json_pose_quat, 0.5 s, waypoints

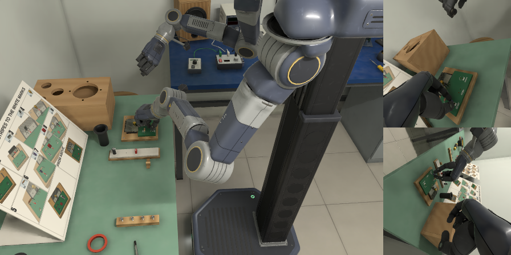R 440 -329 147, 68 -5 -73, 7 100 0, 9, tips 18 30 107, 18 64 108, 7 43 74, -10 40 66, -22 39 60. L 406 -118 43, 2 -7 -100, -81 59 -6, 0, tips 15 -39 125, 16 -56 126, 7 -44 66, -10 -42 59, -21 -41 53. Base. Camera 309 741 855, -5 -72 -69, -100 6 1
{"right": {"position": [0.440, -0.329, 0.147], "rotation": [0.366, 0.034, 0.930, -0.013], "gripper": 0.009, "thumb": [0.018, 0.030, 0.107], "index": [0.018, 0.064, 0.108], "middle": [0.007, 0.043, 0.074], "ring": [-0.010, 0.040, 0.066], "little": [-0.022, 0.039, 0.060]}, "left": {"position": [0.406, -0.118, 0.043], "rotation": [0.004, 0.452, -0.891, 0.036], "gripper": 0.000, "thumb": [0.015, -0.039, 0.125], "index": [0.016, -0.056, 0.126], "middle": [0.007, -0.044, 0.066], "ring": [-0.010, -0.042, 0.059], "little": [-0.021, -0.041, 0.053]}, "base": [0.000, 0.000, 0.000]}

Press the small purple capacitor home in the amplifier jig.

{"right": {"position": [0.441, -0.329, 0.147], "middle": [0.007, 0.044, 0.073], "ring": [-0.010, 0.040, 0.065], "little": [-0.021, 0.039, 0.060]}, "left": {"position": [0.406, -0.117, 0.034], "rotation": [0.012, 0.448, -0.893, 0.040], "thumb": [0.016, -0.044, 0.123], "index": [0.017, -0.050, 0.124], "little": [-0.021, -0.042, 0.053]}}
